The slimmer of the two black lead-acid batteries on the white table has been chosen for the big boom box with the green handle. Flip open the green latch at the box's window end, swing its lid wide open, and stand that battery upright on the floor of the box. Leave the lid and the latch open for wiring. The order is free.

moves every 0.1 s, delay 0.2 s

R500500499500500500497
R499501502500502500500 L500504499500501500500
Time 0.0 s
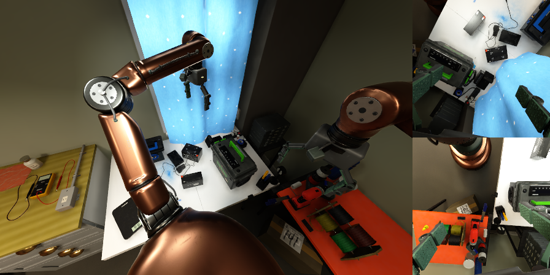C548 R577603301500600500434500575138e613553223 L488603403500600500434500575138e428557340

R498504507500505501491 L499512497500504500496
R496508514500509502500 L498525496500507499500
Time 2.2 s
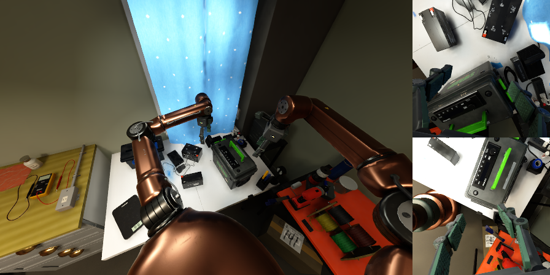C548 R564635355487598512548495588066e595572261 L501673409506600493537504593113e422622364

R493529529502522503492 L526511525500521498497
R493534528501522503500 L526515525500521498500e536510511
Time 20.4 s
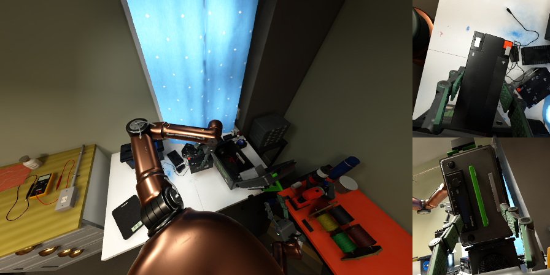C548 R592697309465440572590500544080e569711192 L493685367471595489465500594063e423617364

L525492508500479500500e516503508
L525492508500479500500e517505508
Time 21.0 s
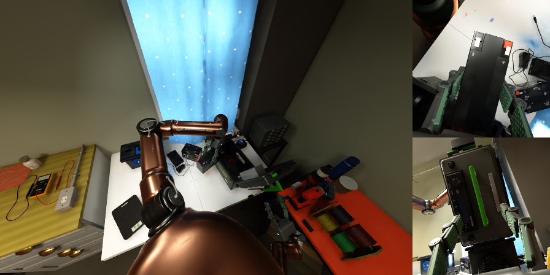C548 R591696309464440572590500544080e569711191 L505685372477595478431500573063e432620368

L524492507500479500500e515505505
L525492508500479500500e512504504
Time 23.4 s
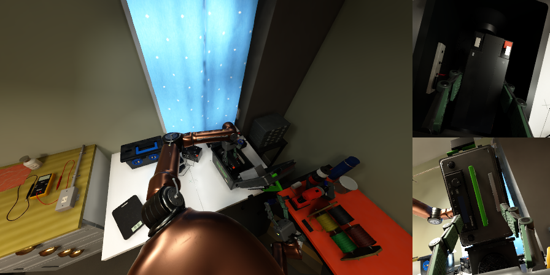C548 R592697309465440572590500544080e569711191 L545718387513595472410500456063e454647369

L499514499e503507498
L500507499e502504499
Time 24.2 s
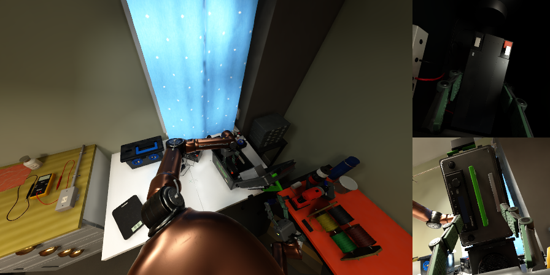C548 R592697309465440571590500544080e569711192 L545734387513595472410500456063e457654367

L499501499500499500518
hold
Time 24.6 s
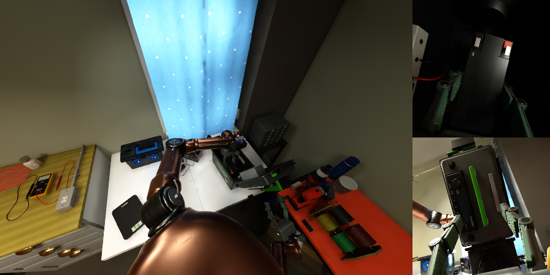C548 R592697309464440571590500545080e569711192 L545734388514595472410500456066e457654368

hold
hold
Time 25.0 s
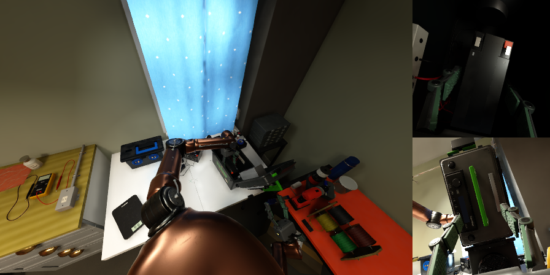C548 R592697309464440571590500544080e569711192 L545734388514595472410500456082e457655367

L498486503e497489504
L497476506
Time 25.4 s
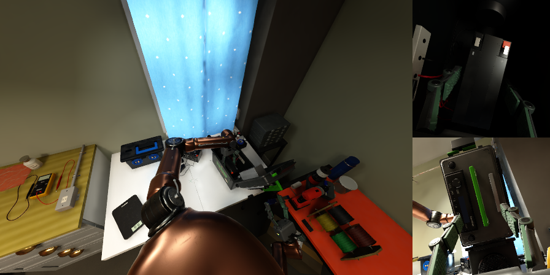C548 R592697309464440571590500545080e569711192 L544732388513595472410500456082e456653368

L493453513
L493447515
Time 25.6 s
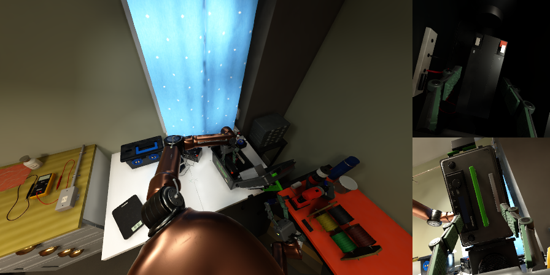C548 R592697309464440571590500545080e569711192 L544726390513595473410500456082e455650369

L492444515500500500509
L492444516
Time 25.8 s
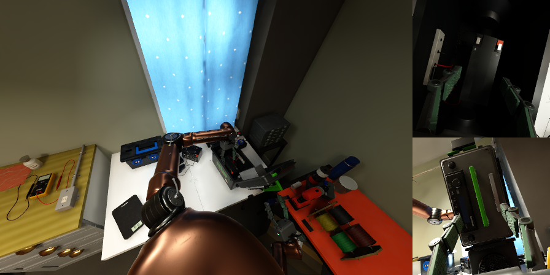C548 R592697309464440571590500545080e569711192 L542717392514595473410500455082e454646370

L492444516500500500523
L493448514
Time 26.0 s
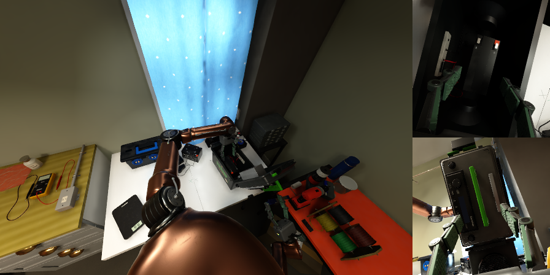C548 R592697309464440571590500545080e569711192 L541707395514595473411500455084e453641371

L494454513499500500516
L495465510
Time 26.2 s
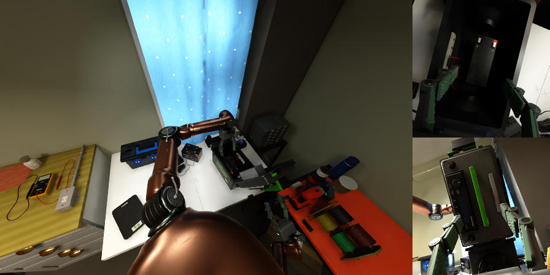C548 R592697309464440571590500545080e569711192 L540697398514595473411500455098e452637372

L496476507
L498487503
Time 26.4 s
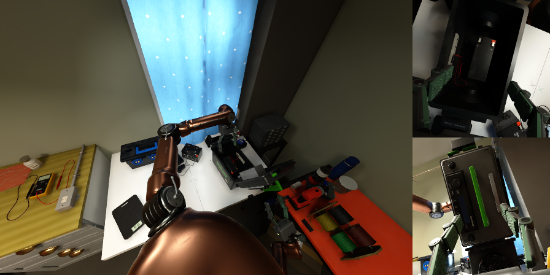C548 R592697309464440571590500545080e569711192 L538689401514595473411500455110e452633373

hold
hold
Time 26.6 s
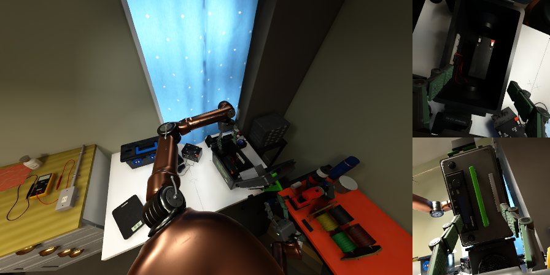C548 R592697309464440571590500544080e569711192 L538685402514595472411500455110e452631373

hold
hold
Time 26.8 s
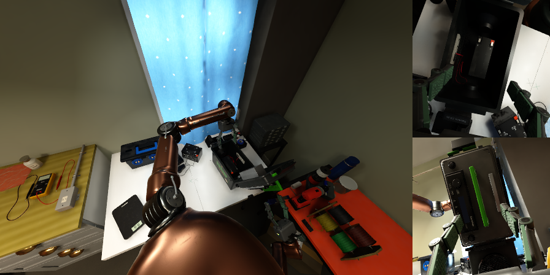C548 R592696309464440571590500544080e569711192 L538685402514595472411500455110e452630374

hold
L500500500
L500500501
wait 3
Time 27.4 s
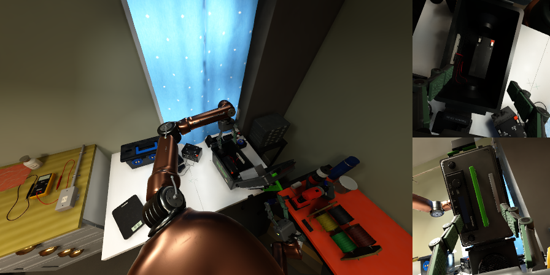C548 R592696309464440571590500544080e569711192 L538685402514595472411500455110e452630374

hold
hold
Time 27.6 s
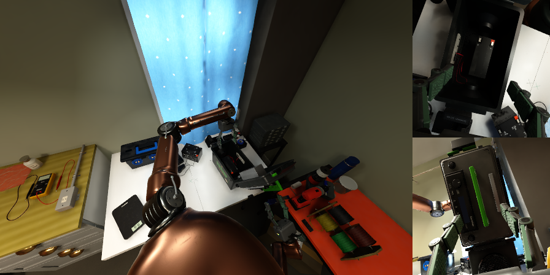C548 R592696309464440571590500544080e569711192 L538685402514595472411500455110e453630374

hold
hold
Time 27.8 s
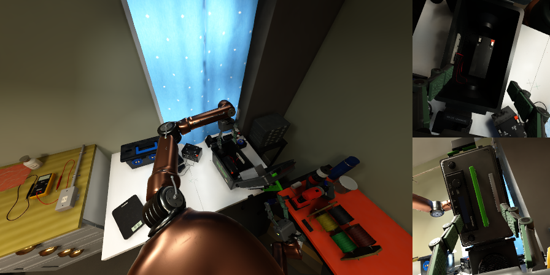C548 R592696309464440571590500544080e569711192 L538685402514595472411500455110e453630374

hold
hold
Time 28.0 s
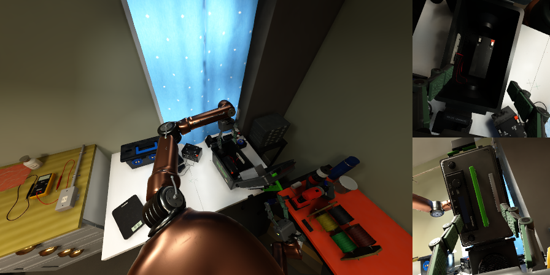C548 R592696309464440571590500544080e569711192 L538685402514595472411500455110e453630374

hold
hold
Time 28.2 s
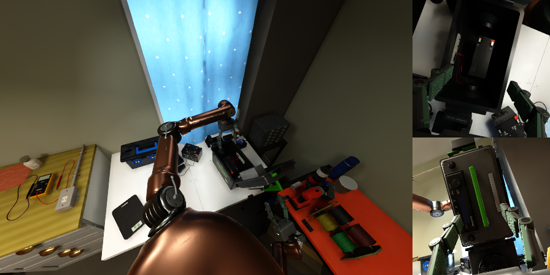C548 R592696309464440571590500544080e569711192 L538685402514595472411500455110e453630374

done
